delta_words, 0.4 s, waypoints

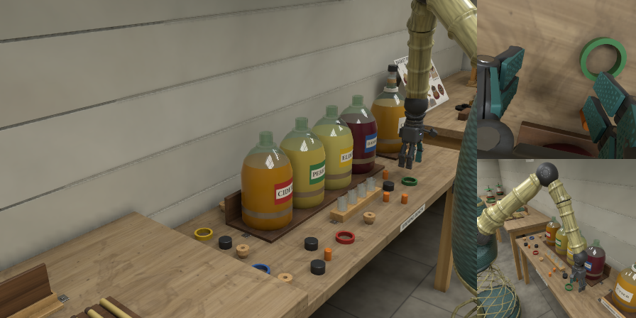R 646 703 1735, 0 100 1, -67 1 -74, 76. Base. Camera 770, -1 36 93, 100 3 0

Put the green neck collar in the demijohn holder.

R left 6 up 12 near 20 B500500500
